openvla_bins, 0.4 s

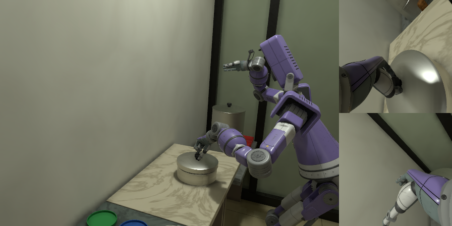R 361 -306 1858, -98 10 18, 17 -14 98, 96, tips 15 -12 123, 21 106 124, 4 106 125, -13 107 122. L 151 232 1522, -47 87 13, 18 24 -95, 13, tips 17 -28 124, 15 -66 125, 7 -45 63, -10 -43 56. Base. Camera 744, 3 -96 -27

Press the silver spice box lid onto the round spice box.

128 128 128 128 128 128 255 128 128 128 128 128 128 128 128 128 128 128 128 128 140 132 128 128 128 0 128 128 128 128 128 128 128 128 128 128 128 128 128 128 128
